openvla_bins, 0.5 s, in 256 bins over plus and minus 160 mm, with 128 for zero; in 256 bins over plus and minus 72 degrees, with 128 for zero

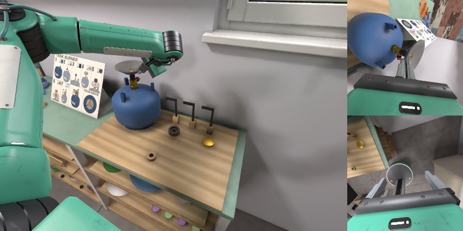R 391 -14 235, 0 79 62, 88 30 -38, 110. L -139 -189 669, -63 14 76, -47 -85 -24, 4. Base. Head 29 38. Camera 569, 0 -79 -62

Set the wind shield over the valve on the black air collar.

128 128 128 128 128 128 255 128 138 136 128 128 128 1 128 128 128 128 128
